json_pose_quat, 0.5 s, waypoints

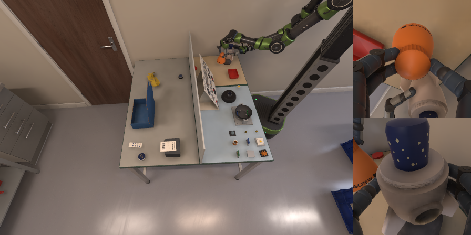R 603 -4 933, 94 23 -26, 23 -97 0, 79, tips 0 -47 145, 12 49 146, -12 50 146. L 644 125 969, -1 -2 -100, 83 -56 0, 36, tips 0 29 144, 12 -24 146, -12 -24 146. Base. Camera 351 1461 2003, 29 -44 -85, -88 -47 -5
{"right": {"position": [0.603, -0.004, 0.933], "rotation": [0.072, -0.788, -0.093, -0.605], "gripper": 0.079, "thumb": [0.000, -0.047, 0.145], "index": [0.012, 0.049, 0.146], "middle": [-0.012, 0.050, 0.146]}, "left": {"position": [0.644, 0.125, 0.969], "rotation": [0.008, 0.884, 0.468, -0.010], "gripper": 0.036, "thumb": [0.000, 0.029, 0.144], "index": [0.012, -0.024, 0.146], "middle": [-0.012, -0.024, 0.146]}, "base": [0.000, 0.000, 0.000]}

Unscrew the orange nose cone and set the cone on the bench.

{"right": {"rotation": [0.073, -0.787, -0.098, -0.605], "gripper": 0.064, "thumb": [0.000, -0.019, 0.141], "index": [0.012, 0.025, 0.144], "middle": [-0.012, 0.027, 0.145]}, "left": {"position": [0.645, 0.140, 0.883], "rotation": [0.001, 0.882, 0.472, -0.002], "gripper": 0.022, "thumb": [0.000, 0.005, 0.137], "index": [0.012, -0.006, 0.140], "middle": [-0.012, -0.006, 0.140]}}
